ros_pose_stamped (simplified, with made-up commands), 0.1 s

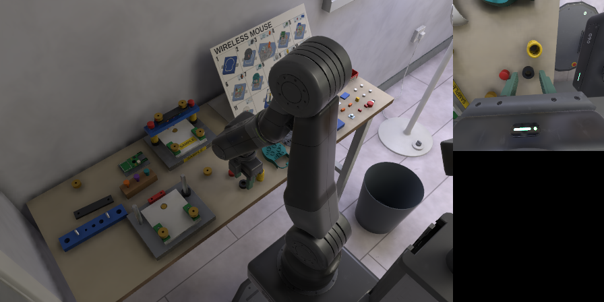R 354 -18 32, 0 0 -100, -100 -1 0, 44. Base. Camera -125 396 945, 51 -38 -77, -62 -79 -2
pose: {position: {x: 0.3539, y: -0.0181, z: 0.0316}, orientation: {x: 0.709, y: -0.705, z: 0.000, w: 0.001}}
gripper: {position: 0.0444}
base: {forward: 0.0000, left: 0.0000, turn_left: 0.000}

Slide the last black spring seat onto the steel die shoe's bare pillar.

pose: {position: {x: 0.3534, y: -0.0182, z: 0.0207}, orientation: {x: 0.709, y: -0.705, z: 0.000, w: 0.001}}
base: {forward: 0.0001, left: -0.0001, turn_left: 0.000}
